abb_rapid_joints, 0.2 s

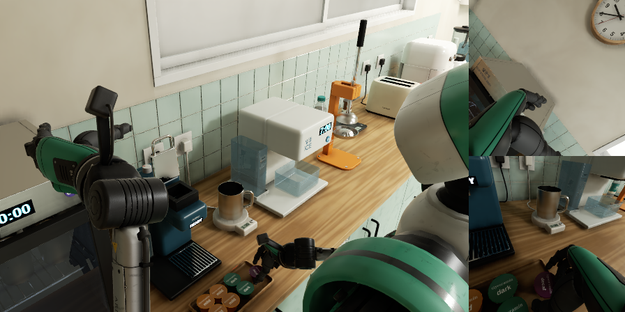R joints 6 23 -45 111 -21 -78 108, 435 -81 898, 36 32 -88, 67 -74 0, 38, tips 15 10 124, 16 83 125, 6 44 75, -10 40 66, -21 39 60. L joints 25 53 24 131 55 -72 106, 457 312 1457, 71 -69 -10, -69 -72 3, 96, tips 15 12 123, 21 -106 124, 4 -106 125, -13 -107 122, -28 -104 102. Torso joints 394. Camera -53 528 1694, 60 -64 -48, -73 -69 0
T_ROB_R: MoveAbsJ [6.2,22.9,-44.7,110.9,-20.9,-77.6,108.3], vmax, fine, tool0;
T_ROB_R: g_MoveTo 38.1;
T_ROB_R: Set_thumb [15.4,10.2,124.4];
T_ROB_R: Set_index [15.6,83.0,125.3];
T_ROB_R: Set_middle [5.9,43.5,74.6];
T_ROB_R: Set_ring [-9.8,40.2,65.9];
T_ROB_R: Set_little [-21.5,39.1,60.0];
T_ROB_L: MoveAbsJ [25.1,53.2,24.1,131.2,55.2,-71.7,106.2], vmax, fine, tool0;
T_ROB_L: g_MoveTo 96.0;
T_ROB_L: Set_thumb [15.0,12.0,123.1];
T_ROB_L: Set_index [21.1,-105.6,124.2];
T_ROB_L: Set_middle [4.0,-106.2,125.3];
T_ROB_L: Set_ring [-12.6,-106.9,121.5];
T_ROB_L: Set_little [-28.1,-104.4,102.2];
Set_torso [393.8];

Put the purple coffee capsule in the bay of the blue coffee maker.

T_ROB_R: g_MoveTo 32.3;
T_ROB_R: Set_thumb [15.4,16.2,124.4];
T_ROB_R: Set_index [15.6,77.0,125.3];
T_ROB_R: Set_middle [5.9,43.5,74.7];
T_ROB_R: Set_ring [-9.8,40.2,65.7];
T_ROB_R: Set_little [-21.3,39.1,60.2];
